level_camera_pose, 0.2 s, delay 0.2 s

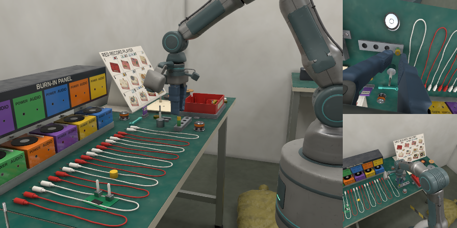R 13 309 1070, 0 100 -3, -50 -3 -86, 18. Base. Camera 382, 0 29 96, 100 1 0
R503577518500600497450497414018 B500500500

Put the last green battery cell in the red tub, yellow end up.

R503578518499600497450497414026
